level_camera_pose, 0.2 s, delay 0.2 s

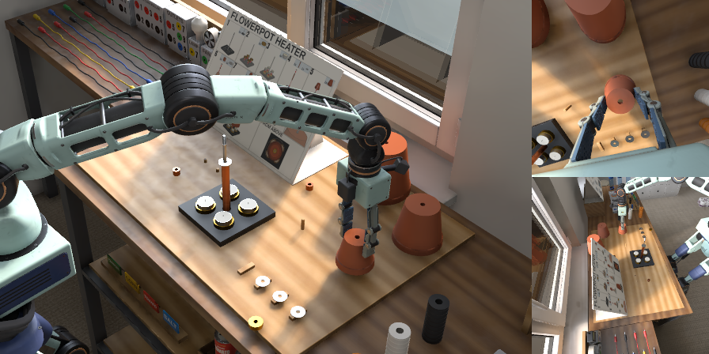R 194 1112 1202, 1 100 0, 56 0 -83, 60. Base. Camera 1217, 0 62 78, 100 0 0
R548778551501600500556500417060 B500500500

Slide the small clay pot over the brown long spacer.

R535762560500600500556500417053
